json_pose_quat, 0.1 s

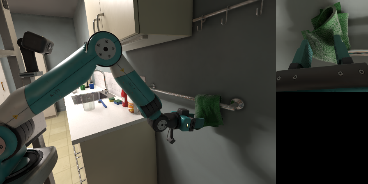R 851 51 1078, 95 24 -21, -24 97 0, 47. Camera 569 -452 1345, 8 97 -23, 99 -10 -7
{"arm": {"position": [0.851, 0.051, 1.078], "rotation": [0.623, -0.095, 0.773, 0.077], "gripper": 0.047}}

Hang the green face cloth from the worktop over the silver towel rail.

{"arm": {"position": [0.835, 0.044, 1.057], "rotation": [0.577, -0.091, 0.809, 0.067]}}
